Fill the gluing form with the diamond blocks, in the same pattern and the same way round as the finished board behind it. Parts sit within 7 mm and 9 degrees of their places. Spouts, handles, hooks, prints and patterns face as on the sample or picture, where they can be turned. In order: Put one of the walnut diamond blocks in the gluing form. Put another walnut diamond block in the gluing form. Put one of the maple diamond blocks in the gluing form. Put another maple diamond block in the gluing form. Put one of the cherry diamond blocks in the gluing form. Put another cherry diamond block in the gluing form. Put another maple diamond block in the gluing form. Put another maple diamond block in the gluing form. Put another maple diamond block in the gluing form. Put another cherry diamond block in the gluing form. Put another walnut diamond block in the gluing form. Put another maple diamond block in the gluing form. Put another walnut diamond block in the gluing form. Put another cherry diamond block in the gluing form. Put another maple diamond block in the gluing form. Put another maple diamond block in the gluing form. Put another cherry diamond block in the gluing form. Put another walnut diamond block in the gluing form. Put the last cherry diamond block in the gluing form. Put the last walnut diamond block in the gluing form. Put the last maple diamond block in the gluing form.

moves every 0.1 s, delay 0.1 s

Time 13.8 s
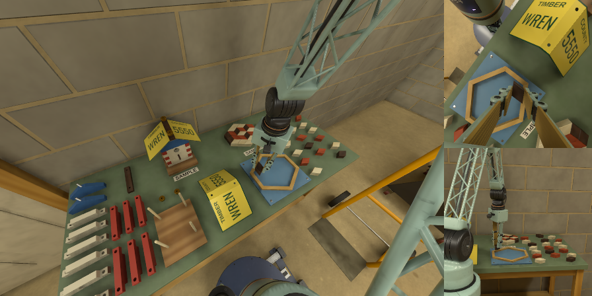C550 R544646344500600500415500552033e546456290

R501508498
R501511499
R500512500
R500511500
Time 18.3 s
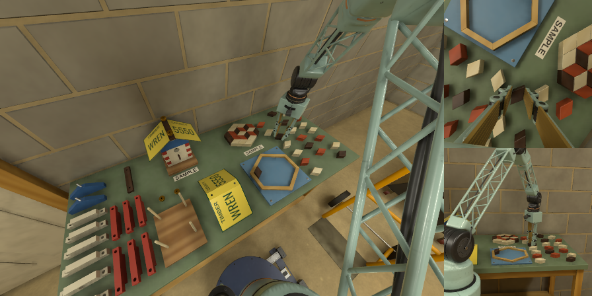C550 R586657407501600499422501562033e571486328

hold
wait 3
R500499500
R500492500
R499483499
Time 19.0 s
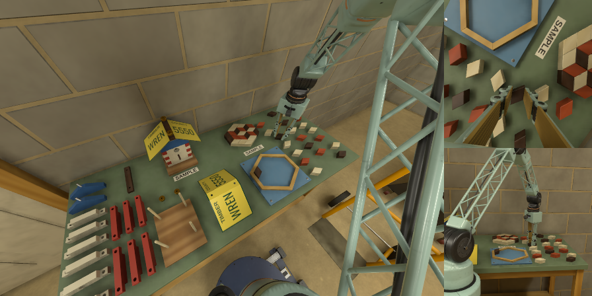C550 R586657407501600500422501562033e571486328

R497477494500498500500
R495477489500495501500
R491481481500491501500
R487486473499488500500
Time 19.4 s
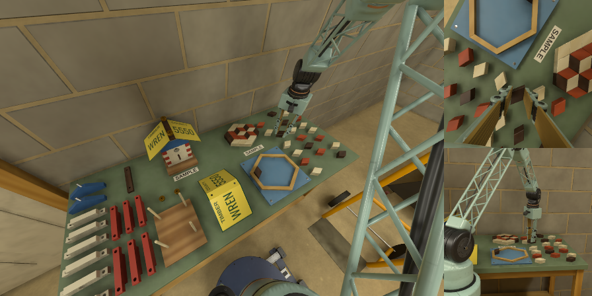C550 R585649404500600500420500559033e570480322

R483492466499485500500
R481496462499483500500
R481498460498482500500
R480499460498482501500
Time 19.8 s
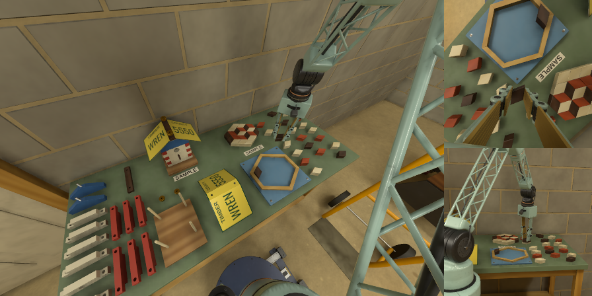C550 R578645390501600502408500540033e565471312

R480500460498482501500
R481500460498482501500
R480500460498482500500
R480500460498482500500
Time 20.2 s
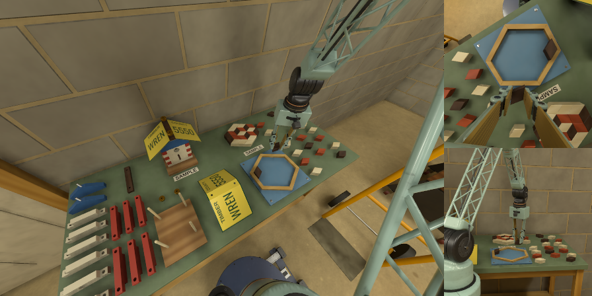C550 R571644375501600502401500517033e561464303

R480500460498482501500
R481500460498482501500
R481500460498482501500
R481500461498482501500
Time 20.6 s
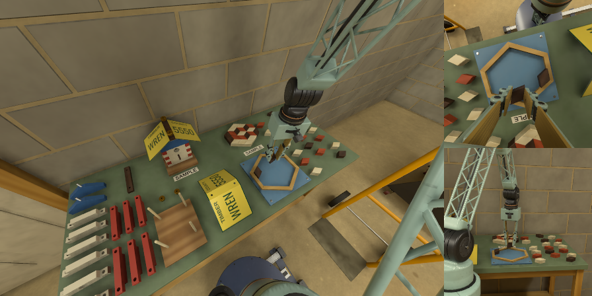C550 R561644355501600502401501486033e556458294

R482501464498483501500
R484501468498485501500
R488502475498488501500
R491502482499492501500
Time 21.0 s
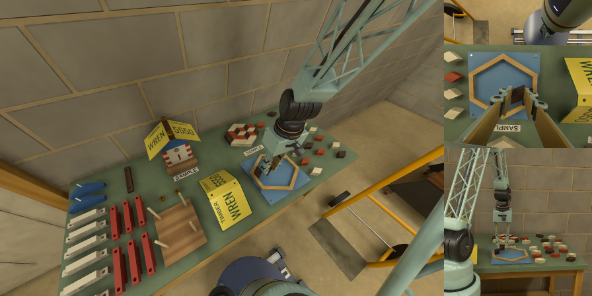C550 R553645339501600501408501461033e551454287

R494502490499495501500
R497501494
R499501497499499500500
hold
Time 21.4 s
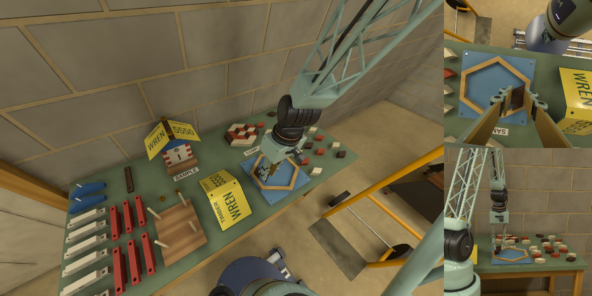C550 R550645333500600501412500453033e550453285

hold
hold
hold
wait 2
R500508501
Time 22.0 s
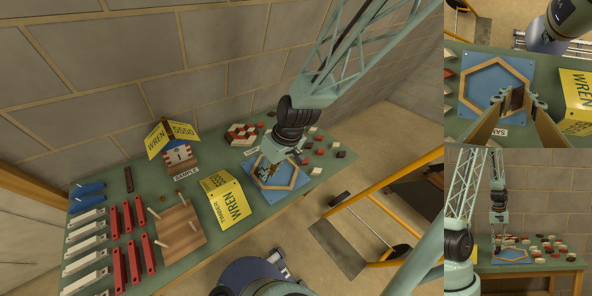C550 R550645333500600500412500452033e550453285

R500515501
R500516501
R500511500
R498510499
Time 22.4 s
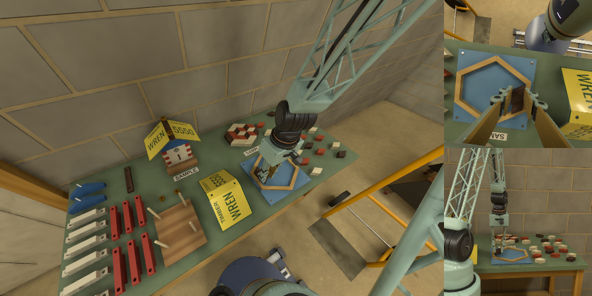C550 R550650333500600500412500452033e550456291

R496509499
R496505499
R498503499500500500513
hold
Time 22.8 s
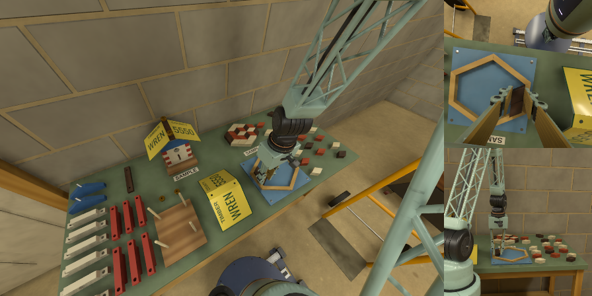C550 R549654333500600500412500452033e549458294

hold
hold
hold
hold
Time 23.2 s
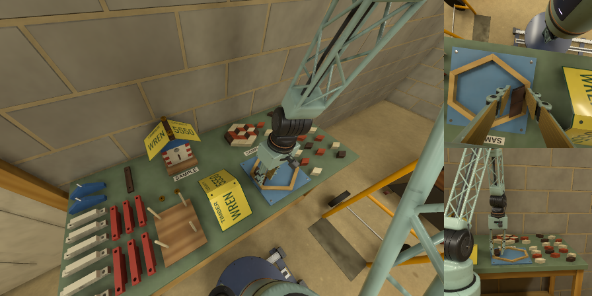C550 R549654333500600500412500452046e549458295

R500489500
R502480500
R509482501500497500500
R519492505500493500500
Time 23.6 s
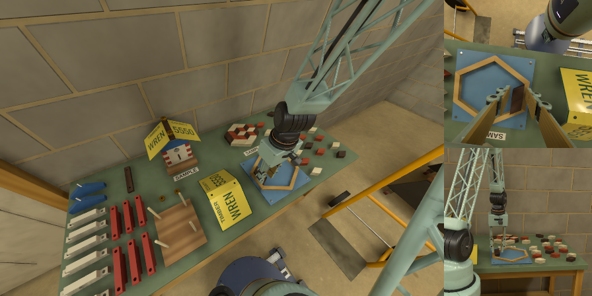C550 R549650333500600500412500452046e549455290

R531497506499489500500
R540498507500487500500
R545500508500485500500
R549500509500483499500
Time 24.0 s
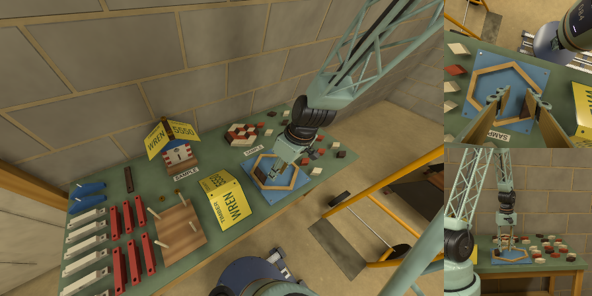C550 R561647335499600500420499440046e557455288

R551500510500482498500
R550501509500483498500
R550501508500483498500
R551500509501483497500
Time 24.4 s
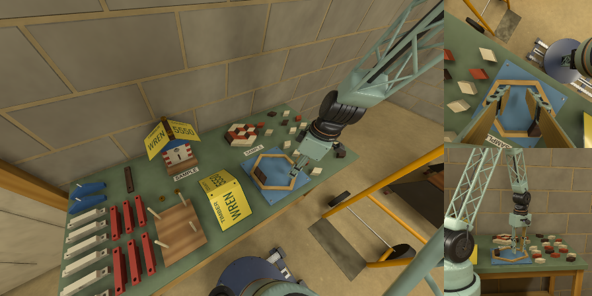C550 R585647340497600500441498419046e571457290

R551501509501482497500
R550502509500483497500
R546504508500484497500
R541504507500486497500
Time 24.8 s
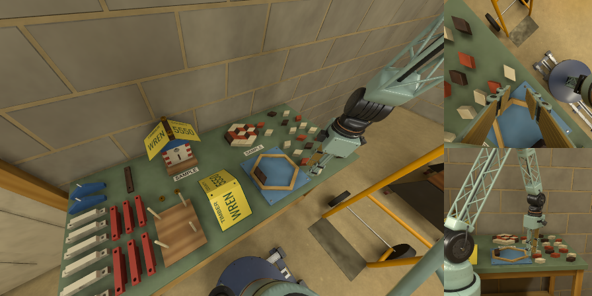C550 R607648344498600500465499406046e584460291

R532506506500489498500
R524506505500492498500
R515505503501495497500
R508504501501497498500
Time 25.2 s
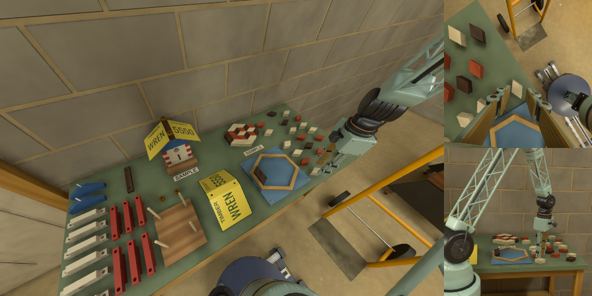C550 R620650346498600500480499402046e592464293

hold
hold
R499500500
hold
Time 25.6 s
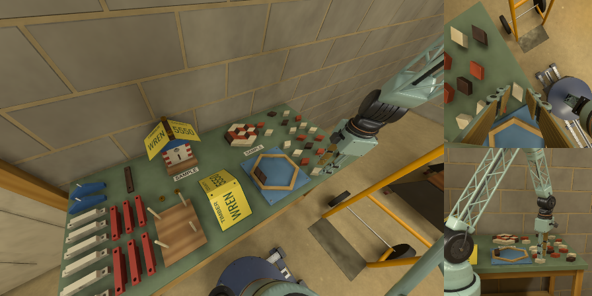C550 R621651346499600500481500402046e594464294

hold
hold
R501511501
R501520501500500500479
R501518501
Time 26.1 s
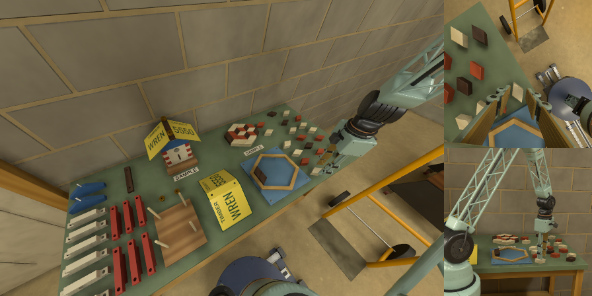C550 R621652346500600500481500402046e594465295

R500507499
R500501500500500499500
hold
hold
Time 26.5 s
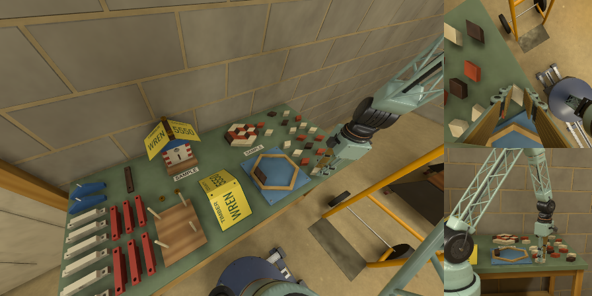C550 R621657346500600500481500402033e596468298

hold
hold
R500499500500500500490
R500492500
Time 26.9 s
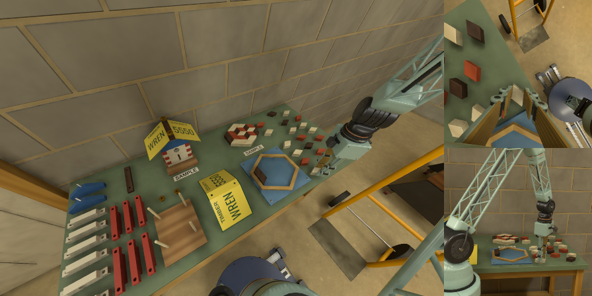C550 R621657346500600500481500402033e596468298

R499483500
R493478498500499500500
R485478496
R474481493500498500500
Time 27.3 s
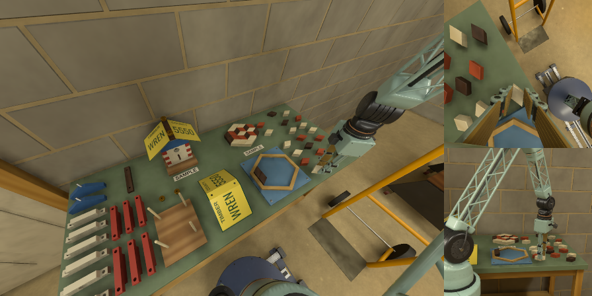C550 R620651346500600500482500402033e592464294

R464486491500497500500
R455492489499497501500
R449496487499497501500
R446499487499496502500
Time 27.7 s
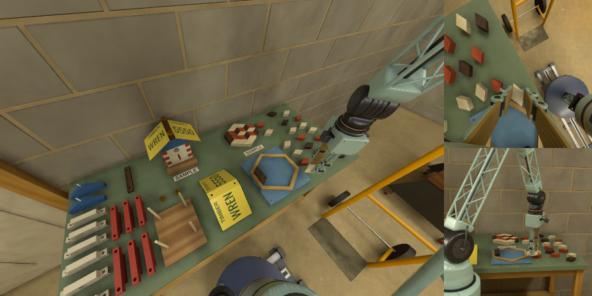C550 R605645342502600500485501401033e581458288

R446500487500496502500
R447501487500496503500
R447501486499496503500
R451501487499496503500
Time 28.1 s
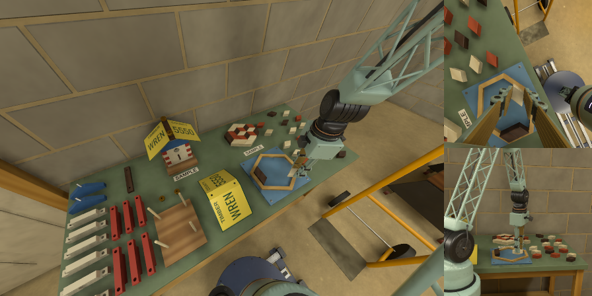C550 R582644337503600501491501400033e567454285

R457502489499497503500
R467503491499498503500
R475503493499498503500
R485502496
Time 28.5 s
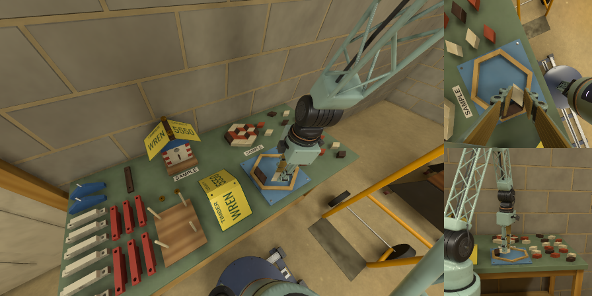C550 R563645332502600500496501400033e557452284

R492501499
R497501500
hold
hold
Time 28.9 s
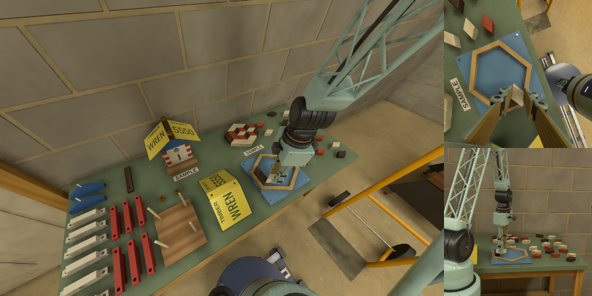C550 R558645331500600500497500400033e555452284

hold
hold
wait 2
R500508500
R500515499
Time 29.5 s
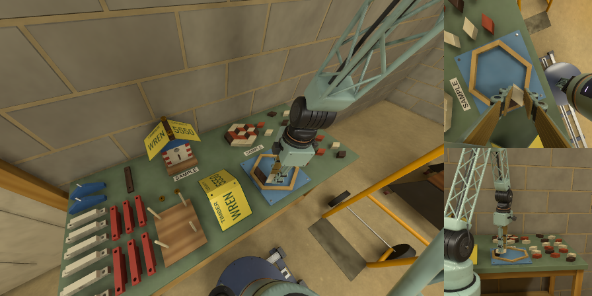C550 R559646331500600500497500400033e555453284

R500516500
R500511499
R498510499
R497509498
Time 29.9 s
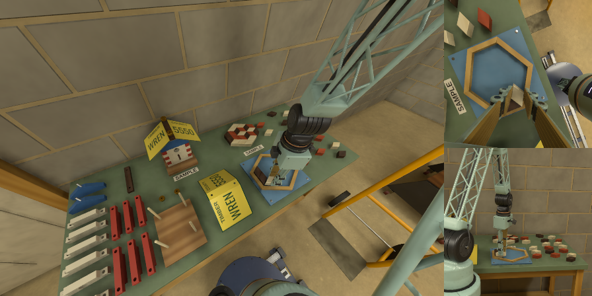C550 R559652331500600500497500400033e556456291

R497505498
R498502499500500500513
R499501500
hold
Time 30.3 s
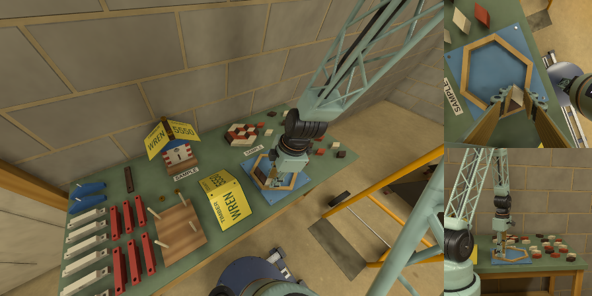C550 R557654330500600500497500400033e555457294

hold
hold
hold
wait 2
R500490500
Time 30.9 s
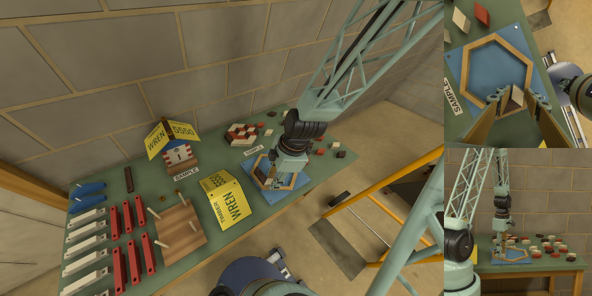C550 R557654330500600500497500400046e555457294

R501480501
R505482508500499500500
R510492517500497500500
R517498527500496500500
